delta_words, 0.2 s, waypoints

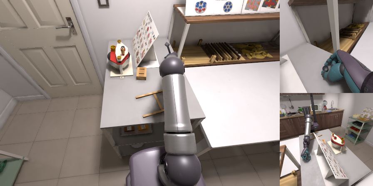R 232 618 879, -35 67 66, 86 -4 50, 9, tips 15 30 124, 15 64 125, 6 44 68, -10 41 61, -21 40 55. Base. Camera 634, 0 78 62, 100 0 0

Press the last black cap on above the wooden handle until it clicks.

R right 3 down 1 near 47 tipaway 0 close 9t501504499i500496499m500500500r500500500l500500500 B500500500
